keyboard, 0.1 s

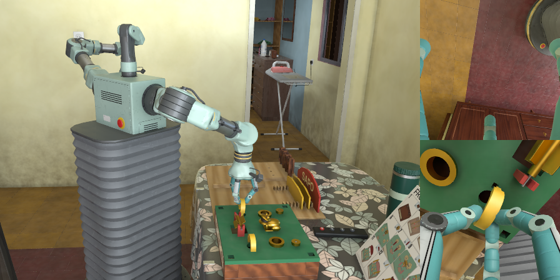R 117 601 1193, 0 100 0, -100 0 -7, 13, tips 0 -19 147, 10 9 144, -9 9 144. L -465 399 2140, 0 100 0, 73 0 -68, 142, tips 0 82 147, 71 -41 147, -71 -41 147. Base. Camera 737, 0 30 95, 100 -1 0

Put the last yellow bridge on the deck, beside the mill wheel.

R> f2 l2 x13
